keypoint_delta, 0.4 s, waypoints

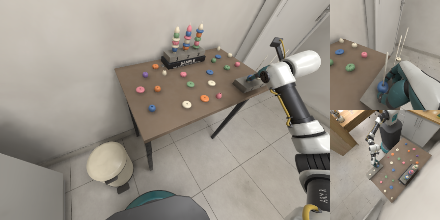R 458 347 499, -30 86 42, 82 0 57, 14, tips 15 26 124, 15 66 125, 7 45 63, -10 43 56, -22 41 51. Base. Head -14 37. Camera 409, 5 79 62, 100 -6 0

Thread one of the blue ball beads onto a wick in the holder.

R500502500511500509488500493t500499500i500499500m500500500r500499500l500500500 B500500500
